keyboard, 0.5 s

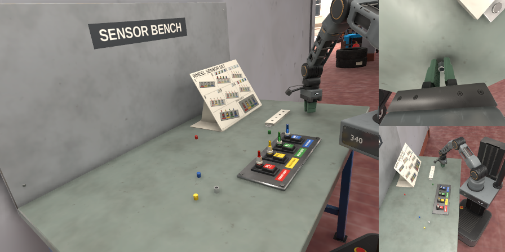R 529 412 1154, -1 100 0, -9 0 100, 13. Base. Camera 435, -4 34 94, 99 13 0

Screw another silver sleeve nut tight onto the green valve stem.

> a42 r49 s54 q13 x13
